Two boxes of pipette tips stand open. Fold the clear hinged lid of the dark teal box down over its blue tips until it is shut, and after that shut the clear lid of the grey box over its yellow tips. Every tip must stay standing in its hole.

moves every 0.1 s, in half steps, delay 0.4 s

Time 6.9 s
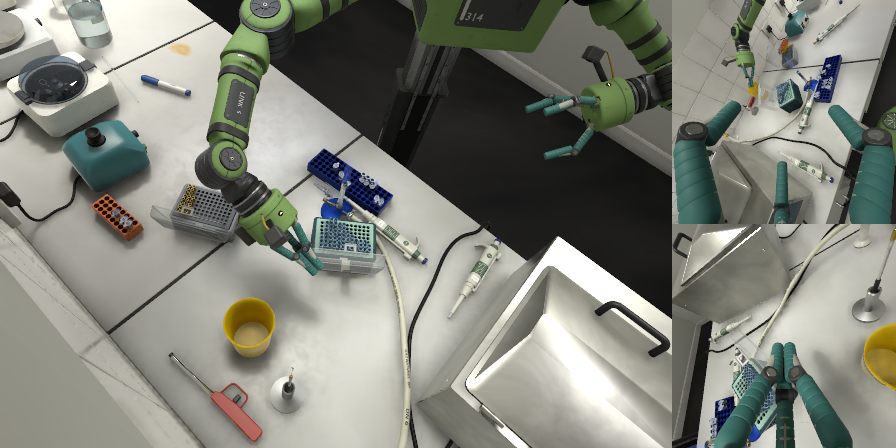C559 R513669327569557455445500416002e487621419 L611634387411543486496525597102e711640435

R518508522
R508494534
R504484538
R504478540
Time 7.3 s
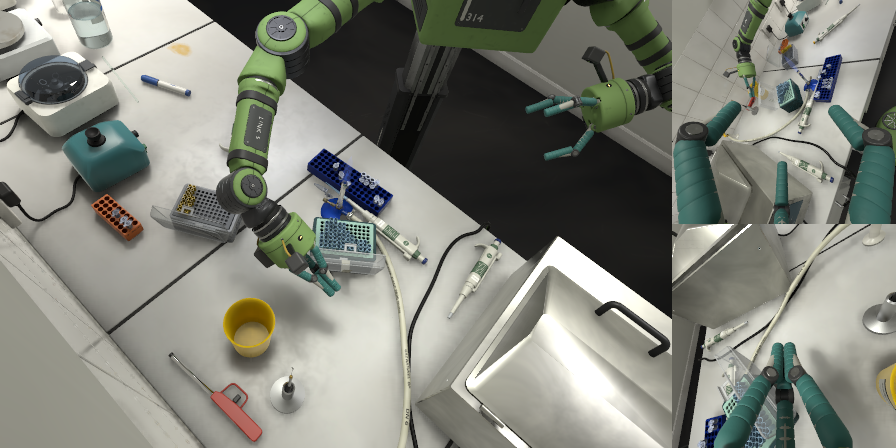C559 R521676321569557456445500416002e494625413 L611634387411543486496525597102e711640435

R503478544500498500500
R503476550500496500500
R503476558500492500500
R503480564500488500500
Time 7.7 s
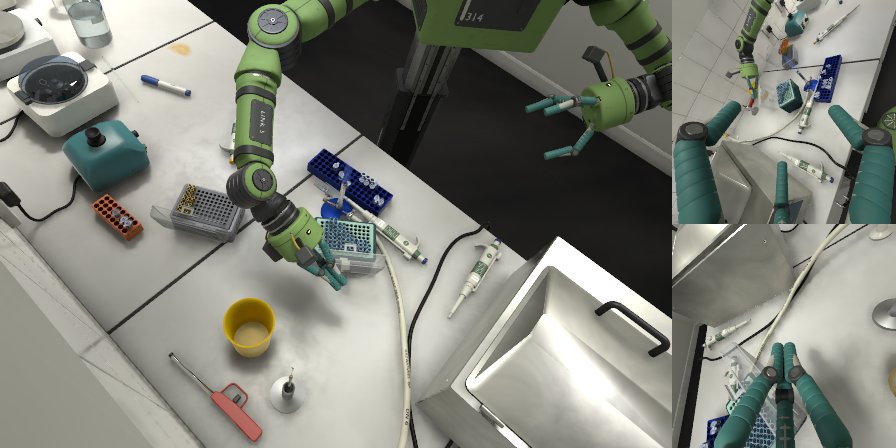C559 R524676325568557455445500416002e489624418 L611634387411543486497525597102e711640435

R503486570502486502500
R501498572502482502500
R501508572502480502500
R495522568502478502500
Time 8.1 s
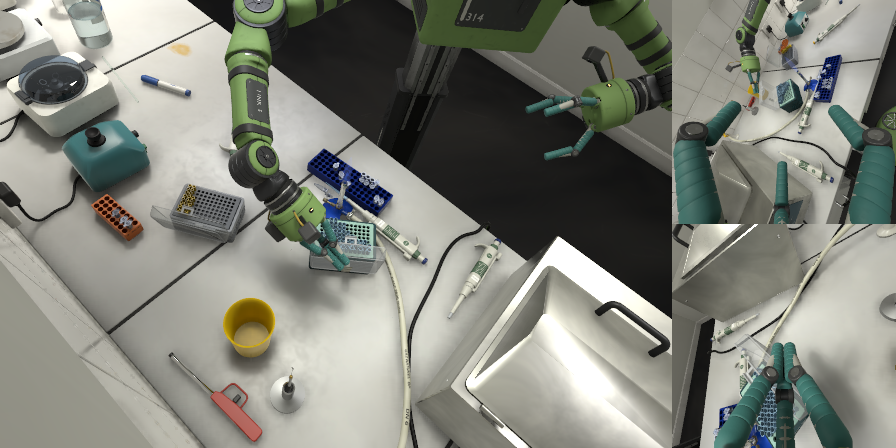C559 R524671334569557456446500416002e482621426 L611634387411543486497525597102e711640435

R491528564502478502500
R487534556502480502500
R487536548500484502500
R490536540500488500500
